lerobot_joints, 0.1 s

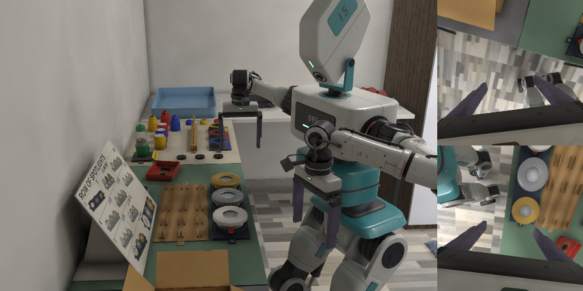R joints 124 88 -97 144 -67 105 -9, 241 -315 180, 0 0 -100, 92 -39 0, 128. L joints 103 70 -86 126 103 -100 57, 348 289 169, 0 0 -100, 0 -100 0, 128. Torso joints 297. Base. Camera 980 1077 778, -39 -85 -36, -90 43 -1
{"right_j1.pos": 123.5, "right_j2.pos": 88.5, "right_j3.pos": -96.7, "right_j4.pos": 143.9, "right_j5.pos": -67.2, "right_j6.pos": 104.8, "right_j7.pos": -8.6, "right_grip.pos": 100, "left_j1.pos": 103.0, "left_j2.pos": 70.0, "left_j3.pos": -86.3, "left_j4.pos": 125.8, "left_j5.pos": 103.0, "left_j6.pos": -100.1, "left_j7.pos": 57.1, "left_grip.pos": 100, "t1.pos": 296.7, "forward.pos": 0.0, "left.pos": 0.0, "turn_left.pos": 0.0}

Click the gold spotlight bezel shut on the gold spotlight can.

{"done": true}
